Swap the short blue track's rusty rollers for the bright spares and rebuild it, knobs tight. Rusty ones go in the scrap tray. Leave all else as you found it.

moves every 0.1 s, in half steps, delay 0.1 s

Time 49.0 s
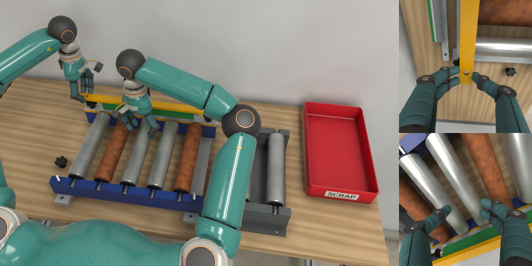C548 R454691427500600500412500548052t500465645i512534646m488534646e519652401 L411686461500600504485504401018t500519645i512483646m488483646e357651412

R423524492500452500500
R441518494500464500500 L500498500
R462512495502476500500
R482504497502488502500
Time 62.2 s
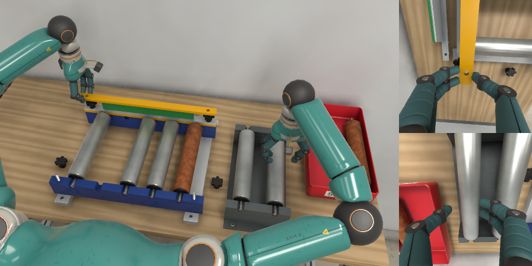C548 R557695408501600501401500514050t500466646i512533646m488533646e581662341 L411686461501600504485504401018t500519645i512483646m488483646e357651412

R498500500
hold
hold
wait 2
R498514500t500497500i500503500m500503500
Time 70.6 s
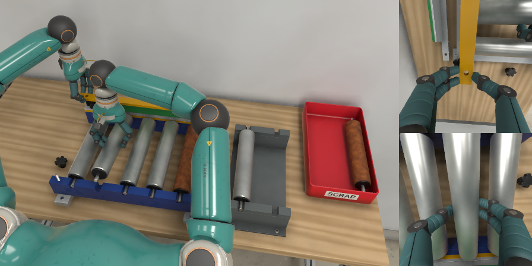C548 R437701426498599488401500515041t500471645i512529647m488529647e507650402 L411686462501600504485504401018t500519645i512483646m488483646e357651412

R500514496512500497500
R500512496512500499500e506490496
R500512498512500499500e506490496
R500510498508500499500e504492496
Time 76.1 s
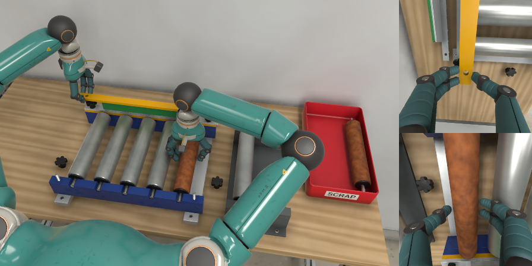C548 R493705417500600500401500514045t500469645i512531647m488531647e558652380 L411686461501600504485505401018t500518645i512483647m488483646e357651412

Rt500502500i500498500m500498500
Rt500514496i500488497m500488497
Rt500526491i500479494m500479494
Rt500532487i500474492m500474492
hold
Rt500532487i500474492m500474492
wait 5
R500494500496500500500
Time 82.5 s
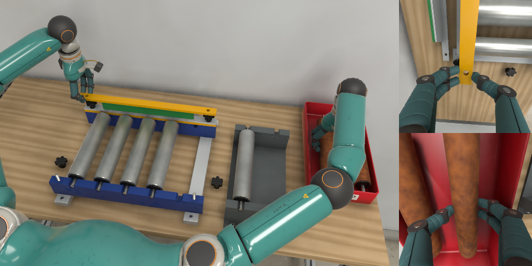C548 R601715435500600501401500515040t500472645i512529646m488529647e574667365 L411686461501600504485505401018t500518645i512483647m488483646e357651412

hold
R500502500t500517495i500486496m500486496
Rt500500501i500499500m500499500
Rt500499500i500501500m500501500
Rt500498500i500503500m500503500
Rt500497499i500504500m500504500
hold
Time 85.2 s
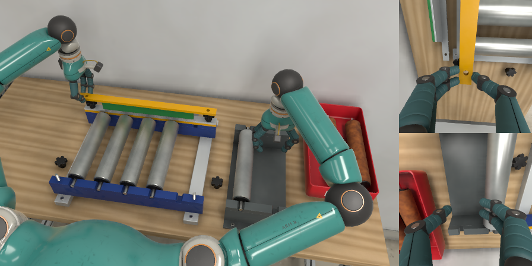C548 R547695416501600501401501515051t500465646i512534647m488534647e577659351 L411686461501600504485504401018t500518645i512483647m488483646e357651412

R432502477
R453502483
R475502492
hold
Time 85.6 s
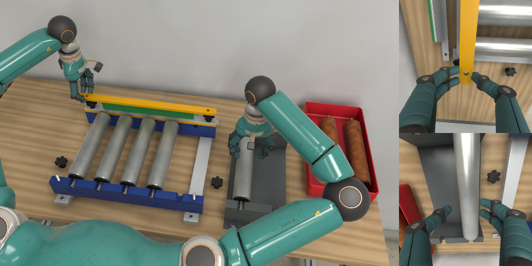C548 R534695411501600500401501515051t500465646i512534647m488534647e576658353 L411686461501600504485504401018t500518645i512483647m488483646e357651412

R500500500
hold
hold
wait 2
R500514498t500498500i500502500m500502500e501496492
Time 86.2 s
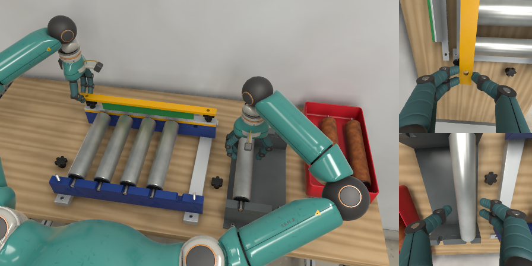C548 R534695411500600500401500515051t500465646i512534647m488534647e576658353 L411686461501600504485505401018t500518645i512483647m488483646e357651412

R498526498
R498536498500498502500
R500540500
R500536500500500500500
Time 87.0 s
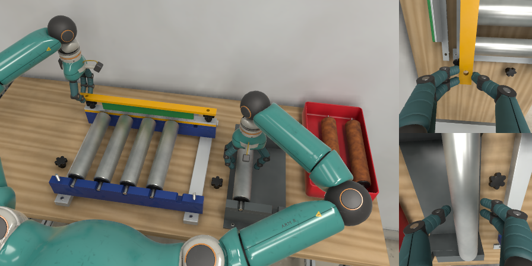C548 R533706411500600500401500514054t500464646i512535647m488535647e578660352 L411686461501600504485505401018t500518645i512483647m488483646e357651412

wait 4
Rt500508500i500492500m500492500
Rt500503500i500498500m500497500
Rt500514497i500489498m500489498
Rt500501500i500495500m500499500
Rt500502500i500498500m500498500
Rt500515496i500489498m500489498
Rt500528490i500480494m500479494
Rt500533486i500475492m500474492
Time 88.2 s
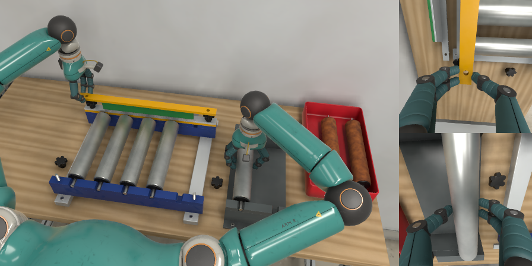C548 R533706411500600500401500515041t500471645i512530646m488530646e578660352 L411686461501600504485505401018t500518645i512483647m488483646e357651412

Ri500475492
Rt500532487i500474492m500473492
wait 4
R500490500
R500472500
R498446498
R494420496
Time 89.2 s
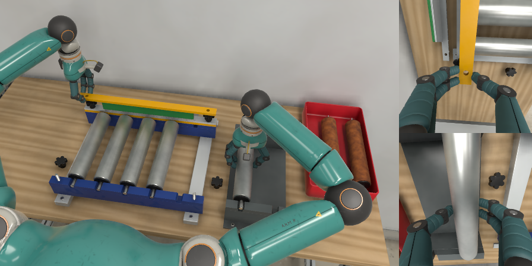C548 R534703411500600500401500515041t500471645i512529646m488529647e577659352 L411686462500600504485504401018t500518645i512483647m488483646e357651412

R469422490
R426448477
R392474470e471466538
R377488469
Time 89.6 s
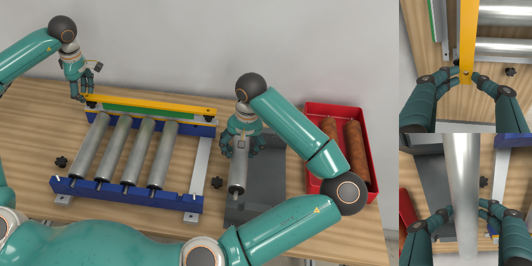C548 R520689407500600500401500514041t500471645i512529646m488529647e573653358 L412686462500600504485504401018t500518645i512483647m488483646e357651412

R374496481
R376500499
R399516511494500502500e441478568
R439542514486500505500e461500549
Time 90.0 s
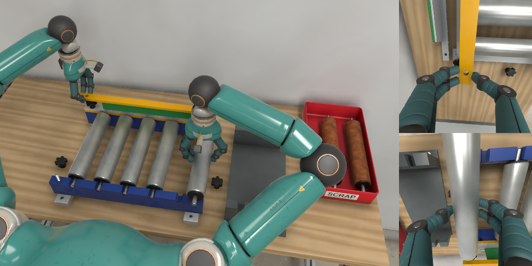C548 R497690405501600500401501514041t500471645i512529646m488529647e560647373 L411686462500600504485504401018t500518645i512483647m488483646e357651412

R475554516482500505500e481518535
R495546518484500503500e492524527
R501528520490500503500e495516516
R503514520
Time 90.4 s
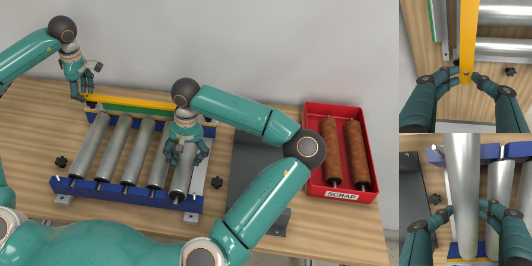C548 R491700408499599488401500515041t500471645i512529646m488529647e557650379 L412686462500600504485504401018t500518645i512483647m488483646e357651412

R503502516
R503498508500500500500
hold
hold
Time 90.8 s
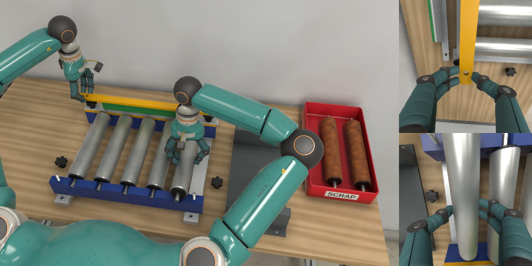C548 R492701411498599487401500515041t500471645i512529646m488529647e557651380 L411686462501600504485505401018t500518645i512483647m488483646e357651412

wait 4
R500496500
R500496500502500500500
R500494504
R501496508
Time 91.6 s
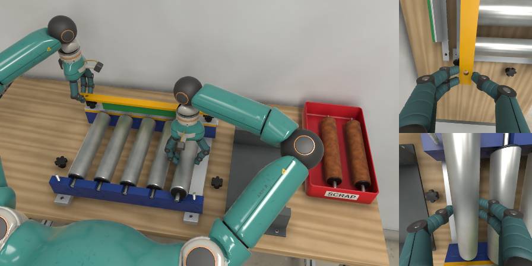C548 R492701411498599488401500515041t500471645i512529646m488529647e557651380 L411686462501600504485504401018t500518645i512483647m488483646e357651412

R501496510
R503498512
R503498512
R501498510
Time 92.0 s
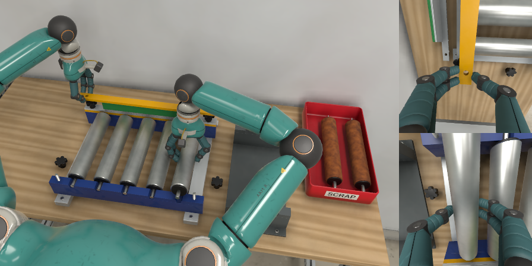C548 R493701413498599488401500515041t500471645i512529646m488529647e556652381 L411686462501600504485504401018t500518645i512483647m488483646e357651412

R501498510
R503498512
R503498512
R501498510i500474491m500473490
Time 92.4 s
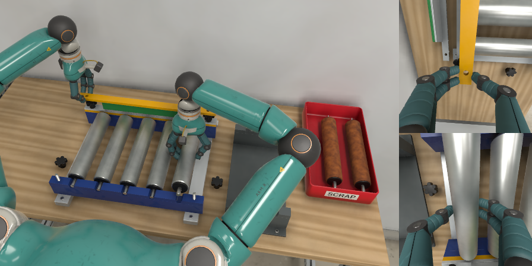C548 R493701416498599488401500515041t500471645i512529646m488529647e556652382 L411686462501600504485504401018t500518645i512483647m488483646e357651412

R501498510502500500500
R501498508
hold
hold
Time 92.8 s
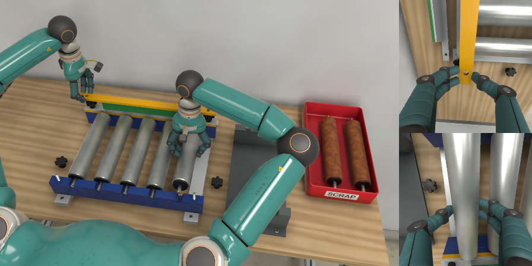C548 R493701417498599489401500515041t500471645i512529646m488529647e555652382 L411686462501600504485505401018t500518645i512483647m488483646e357651412

R500504498506500500500
R500510496512500499500
R500514494514500499500
R500512496512500499500
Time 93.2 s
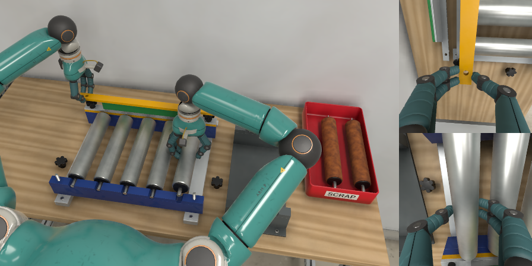C548 R493704417499600497401499514041t500471645i512529646m488529647e557653381 L411686462501600504485504401018t500518645i512483647m488483646e357651412

R500512498510500497500
R500510498508500497500
R500506498506500500500
hold
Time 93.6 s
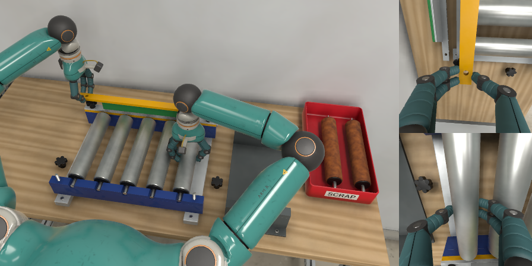C548 R493706417500600502401500514041t500471645i512529646m488529646e558653380 L411686462501600504485504401018t500518645i512483647m488483646e357651412

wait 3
R500502500t500517496i500486497m500486497
Rt500499500i500499500m500499500
Rt500499500i500501500m500501500
Rt500498500i500503500m500503500
Rt500497500i500504500m500504500
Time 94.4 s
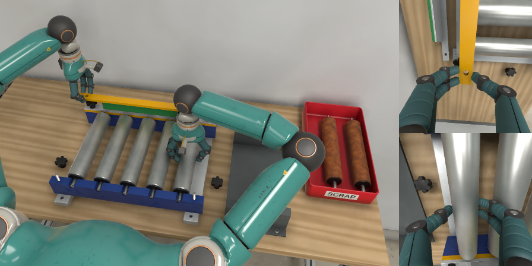C548 R493706417500600502401500514046t500468645i512531647m488531647e558653380 L411686461501600504485505401018t500518645i512483647m488483646e357651412

hold
hold
R500482498t500504500i500496500m500495500e498486494
R502462500i500495500
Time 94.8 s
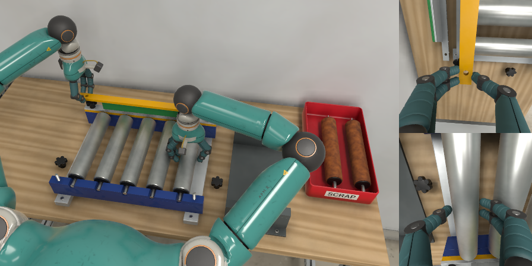C548 R493705417500600502401500514050t500467645i512533647m488533647e558652380 L411686462501600504485504401018t500518645i512483647m488483646e357651412

R506442506 Lt500481492i500517493
R511436511500504500500t500504500i500495500m500495500
R513450511500526500500t500501500i500499500m500499500
R513468511500550502500t500507499i500494499m500494499
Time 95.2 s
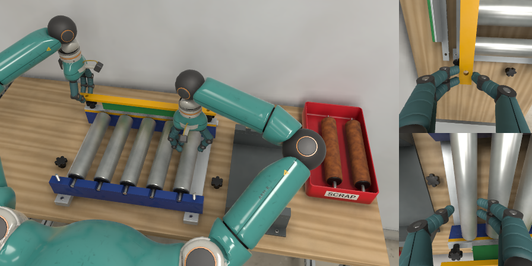C548 R495693419500600502403500522039t500471645i512528647m488527647e557648378 L411686462501600504485505401018t500518645i512483646m488483646e357651412

R515478513500560502500t500502500i500497500m500498500e499484488
R519478517500560502500t500507499i500494499m500493499e499484488
R521474519502560502500t500499500i500501500m500499500e499486490
R522474521502560502500t500499500i500501500m500501500e497486492
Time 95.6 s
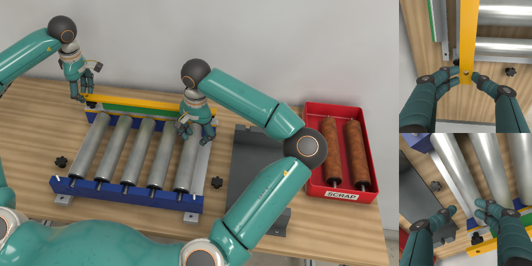C548 R499687423500600503426498567031t500476645i512524646m488523646e557645376 L411686461501600504485505401018t500518645i512483646m488483646e357651412

R522476521500558502500t500497501
R519478519500558502500t500499501
R517482519500560502500
R516482523502560502500
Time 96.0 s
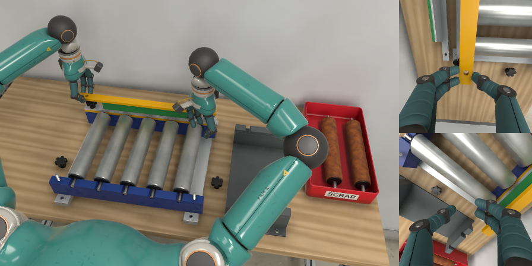C548 R503683426500600503457497590034t500474645i512525646m488525646e556643375 L411686461501600504485504401018t500518645i512483646m488483646e357651412

R519480537502556502500
R524480550500554502500e477488514
R521488565500550502500e470490522
R515492571500544502500e464494529
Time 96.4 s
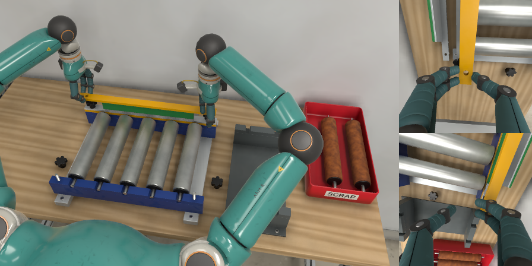C548 R508679439500600504501496600034t500474646i512525646m488525646e552641378 L411686461500600505485505401018t500518645i512483646m488483646e357651412

R510498559500534502500
R507500542502522500500
R503500520502510500500
R502500506
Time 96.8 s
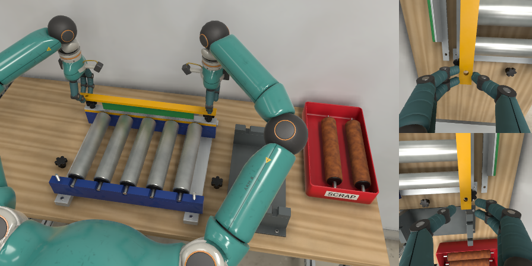C548 R509679446500600504515496599034t500474646i512525646m488525646e546641383 L411686462500600504485504401018t500518645i512483646m488483646e357651412

hold
R500500500
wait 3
R498514498500502500500
R496530498
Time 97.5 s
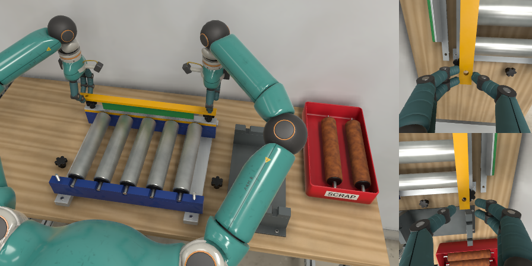C548 R509679446500600504515496599034t500474646i512525646m488525646e547642383 L411686461501600504485504401018t500518645i512483646m488483646e357651412

R496534498
R498528500
R500516500
hold
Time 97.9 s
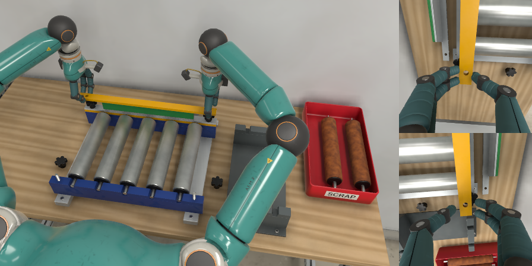C548 R508686446500600504516496599034t500474646i512525646m488525646e549644383 L411686462501600504485504401018t500518645i512483646m488483646e357651412

hold
R500500500
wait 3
Rt500509500i500493500m500492500
Rt500512500i500489500m500489500
Rt500508500i500489500m500489500
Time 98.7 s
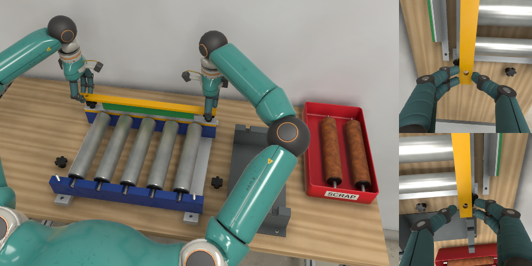C548 R508686446500600504516496599023t500480646i512520646m488520647e549644383 L411686461501600504485504401018t500518645i512483646m488483646e357651412

Rt500501500i500496500m500499500
Rt500506498i500498499m500497499
Rt500515494i500493497m500491496
Rt500522490i500486494m500485494
Rt500522489i500485494m500483493
Rt500522490i500484494m500483493
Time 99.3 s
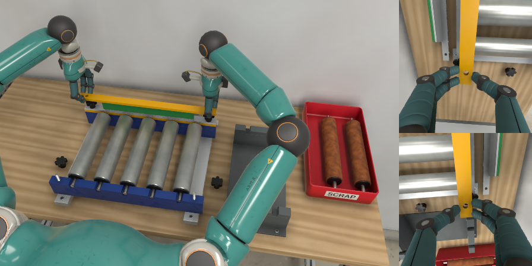C548 R508686446500600504515496599018t500483645i512518646m488518646e549644383 L411686462501600504485504401018t500518645i512483646m488483646e357651412

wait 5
R500492498 L500490498
R500476494 L500476494
R496472474 L496472474
R492484442e524484466 L490484443
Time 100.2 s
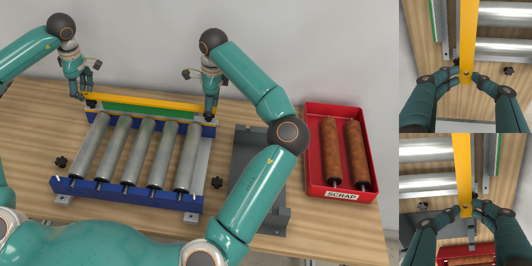C548 R508683442500600504515496599018t500483645i512518646m488518646e549643382 L411682458501600504485505401018t500518645i512483646m488483646e357650411

R488494413 L486496413
R486500395 L484500393
R486504387 L484504387e441496456
R486508385e543512455 L482508387e445496456
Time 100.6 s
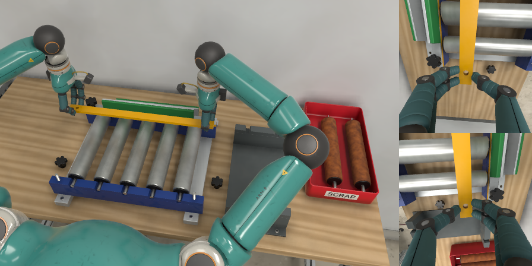C548 R505683423500600505515495599018t500483645i512518646m488518646e558641371 L408682438501600505485505401018t500518645i512483646m488483646e345649403

R486512387e540520465 L482512389e451500457
R486516393e534520467 L482516393e455504461
R487520397e526514468 L483520397e461504463
R487522399e522514474 L483522399e465504462
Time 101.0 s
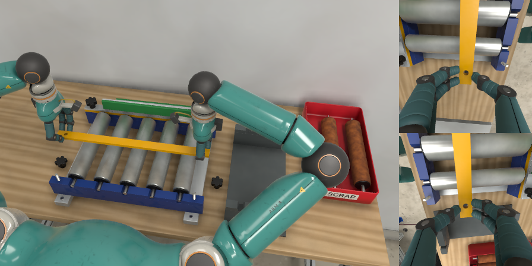C548 R502686400500600505515495599018t500483645i512518646m488518646e566645363 L405686415501600505485506401018t500518645i512483646m488483646e335650394

R487524407e518512477 L485522405e469504466
R488526417e515512483 L486524415e474506470
R491526436e509512491 L490526439e480506477
R496528466 L494530466
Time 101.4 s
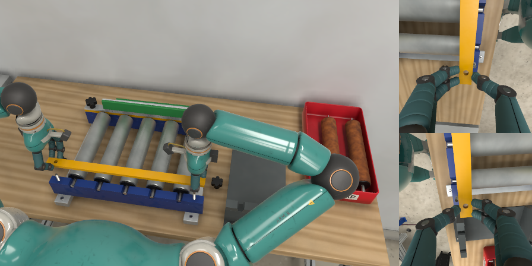C548 R499691382500600505515495599018t500483645i512518646m488518646e570648359 L402691397501600505485506401018t500518645i512483646m488483646e329651388

R499524488 L497524488
L500512498
hold
hold
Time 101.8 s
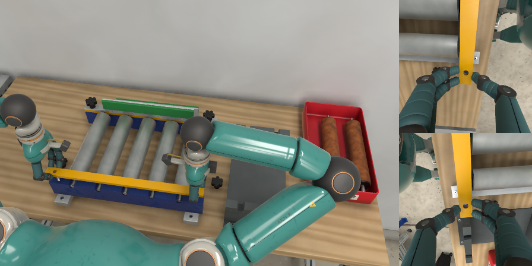C548 R499694380500600504515496599018t500483645i512518646m488518646e570649359 L402694396501600505485505401018t500518645i512483646m488483646e328652387

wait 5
R502500500
R502502500 L500502500
R502506500500500498500 L500506500
R500510500 L498510500
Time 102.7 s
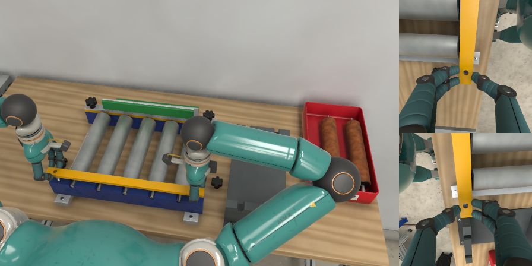C548 R499695380501600504515496599018t500483645i512518646m488518646e570649359 L402695396501600505485505401018t500518645i512483646m488483646e328652388

R500512500 L498510500
R502512498 L498510498
R502512498 L500510498
R500510500 L500512500
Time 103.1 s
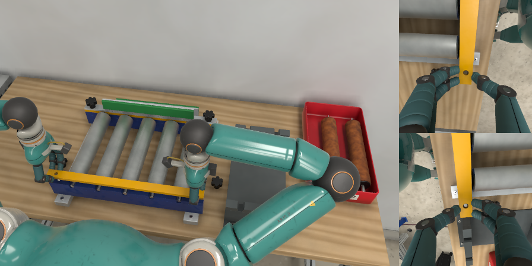C548 R499698380501600504515496599018t500483645i512518646m488518646e570649359 L402697395501600505485505401018t500518645i512483646m488483646e328652388

R500510502 L498512502
R500510500 L498510500
R502512500 L500510500
R502512500 L500510500
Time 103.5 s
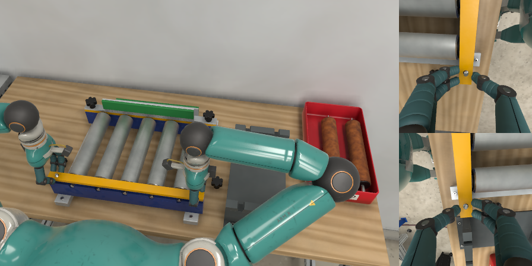C548 R499700380501600504515496599018t500483645i512518646m488518646e571650360 L402700396501600505485505401018t500518645i512483646m488483646e328653388

R502510500 L498510500
R500510500 L498510500
R500508500 L498508500
hold
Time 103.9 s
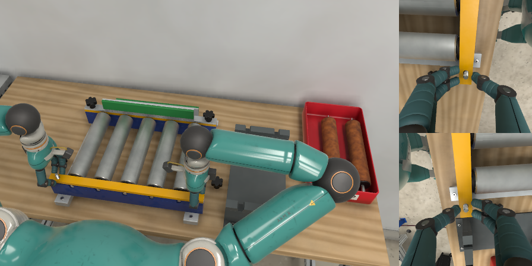C548 R499702380501600504515495599018t500483645i512518646m488518646e571651360 L402702396501600505485505401018t500518645i512483646m488483646e327654388

R500500500t500520491i500483493m500482493 L500498500
L500496500
hold
hold
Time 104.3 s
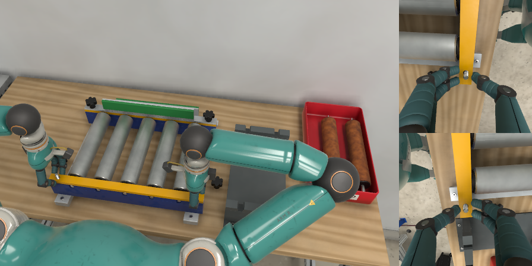C548 R499702380501600504515496599018t500483645i512518646m488518646e571651360 L402702396501600505485505401018t500518645i512483646m488483646e327654388

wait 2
R502500498t500513495i500490496m500489496 Lt500488495i500510496m500509497
R502498498t500502499i500498499m500498499 Lt500498500i500502500m500502500
Rt500499500i500501500m500501500 L500498498t500501500i500499500m500499500
Rt500498500i500502500m500502500 Lt500502500i500498500m500498500
Rt500497500i500503500m500503500 Lt500503499i500497499m500496499
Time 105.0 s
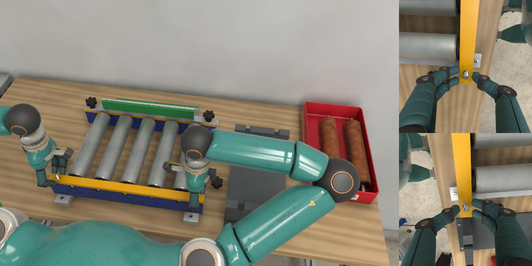C548 R499702380501600504515496599022t500481646i512519646m488520647e571651360 L402701395501600505485505401022t500520646i512481647m488482646e327654388

Rt500494500i500506500m500506500 Lt500505500i500494500m500494500
Rt500494500i500505500m500505500 Lt500505500m500495500
Ri500503500m500503500 Li500496500m500497501
R500498500t500500499i500499500m500499500 L500498500t500499500i500500499m500500501
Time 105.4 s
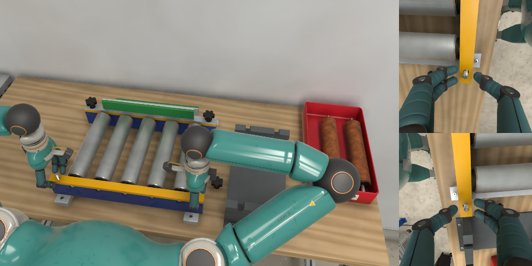C548 R500702380501600504515496599033t500475646i512525646m488525647e571651360 L402701395501600505485505401033t500526645i512476647m488476646e327654388

R500482500t500501500 L500482500i500501500
R500464504 L500464504t500498500
R500448522 L506448522
R497440546 L515442543
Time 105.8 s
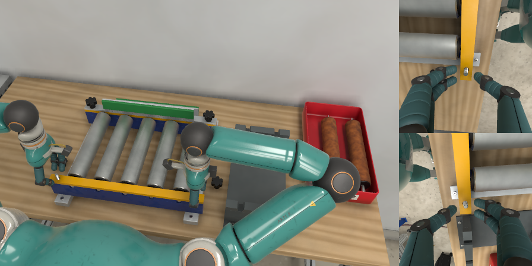C548 R500695382501600504515495599031t500475646i512523646m488523647e570649360 L402694397501600505485505401030t500524645i512477647m488477647e329652389

R496448581 L527450574
R498460606 L535460600e549484547
R499468618500500500500 L538470612e556486548
R497472621e460494553 L538474614e560490550
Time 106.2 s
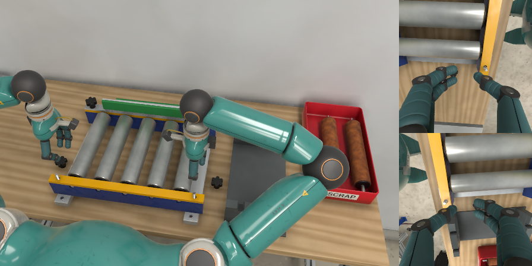C548 R499685403501600503515496599031t500475646i512523646m488523647e563648370 L409685417501600504485504401030t500524645i512477647m488477647e339649398

R495480621504500500500e456494551 L540482613504500500500e562494548
R495490623508500499500e454500551 L540490615506500500500e563496544
R497496623508500499500e452504552 L540496615508500499500e565500541
R497498623508500499500e448504552 L540500615508500499500e567502539
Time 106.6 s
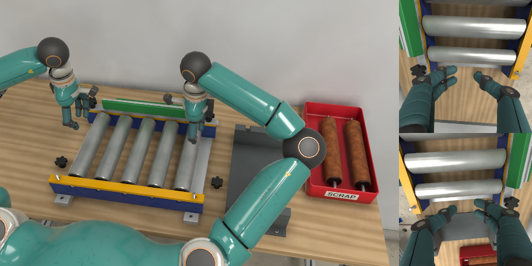C548 R498682426501600506515494599031t500475646i512523646m488523647e553648382 L417682438501600505485505401030t500524645i512477647m488477647e353648408

R497502625508500497500e442506552 L540502615508500499500e573502537
R495502625508500497500e432508553 L542502615508500499500
R495502625510498499500e425508549 L542502615510500499500
R497510619e419510548 L538508614510500497500
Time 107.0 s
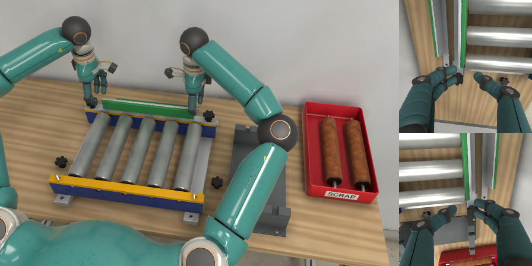C548 R497682452501600509515491598031t500475646i512523646m488523647e538649393 L425682463501600509485509402030t500524645i512477647m488477647e371649416

R499538598504500500500 L531536594504500500500
R499568574498500498500 L523566571498500500500
R501584546494500500500 L513582543494500502500
R500584524492500501500 L506582524492500503500
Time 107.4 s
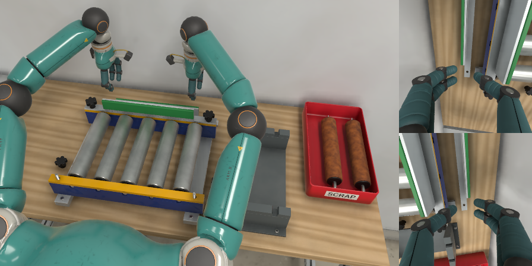C548 R496692471501600509515491599031t500476646i512523646m488523647e525656402 L431692481501600509485509401030t500524645i512477647m488477647e385656421

R501564510494500500500 L503564510494500500500
R500542504496500500500 L500542504496500500500
R500520502 L498520502
hold
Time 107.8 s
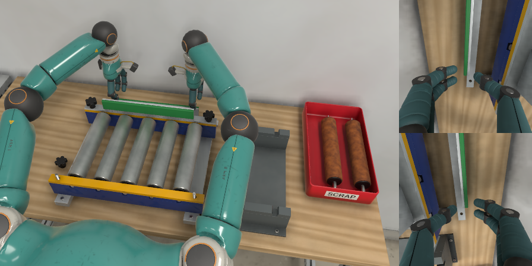C548 R497705473500600504515496599031t500475646i512523646m488523647e525662404 L432704483500600504485504401030t500524645i512477647m488477647e386661423

R500502500
hold
hold
hold
